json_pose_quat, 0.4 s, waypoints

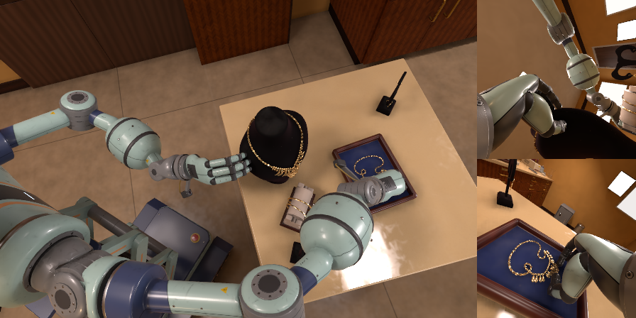R 602 -648 955, 15 -3 -99, 76 -64 13, 7, tips 18 31 106, 18 63 108, 6 44 65, -10 42 58. L 427 -339 1118, 72 -70 -3, 41 46 -79, 26, tips 15 -26 124, 21 -65 125, 4 -70 126, -13 -65 122. Camera 209 -522 1833, 29 26 -92, 51 -85 -8
{"right": {"position": [0.602, -0.648, 0.955], "rotation": [0.045, 0.903, 0.422, 0.060], "gripper": 0.007, "thumb": [0.018, 0.031, 0.106], "index": [0.018, 0.063, 0.108], "middle": [0.006, 0.044, 0.065], "ring": [-0.010, 0.042, 0.058]}, "left": {"position": [0.427, -0.339, 1.118], "rotation": [0.463, -0.051, 0.717, -0.519], "gripper": 0.026, "thumb": [0.015, -0.026, 0.124], "index": [0.021, -0.065, 0.125], "middle": [0.004, -0.070, 0.126], "ring": [-0.013, -0.065, 0.122]}}

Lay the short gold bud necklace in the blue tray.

{"right": {"gripper": 0.019, "thumb": [0.017, 0.022, 0.107], "index": [0.017, 0.072, 0.108], "middle": [0.006, 0.044, 0.071], "ring": [-0.010, 0.041, 0.064]}, "left": {"position": [0.427, -0.339, 1.116], "rotation": [0.462, -0.051, 0.717, -0.519], "gripper": 0.028, "thumb": [0.015, -0.025, 0.124], "index": [0.021, -0.066, 0.125], "middle": [0.004, -0.071, 0.126]}}
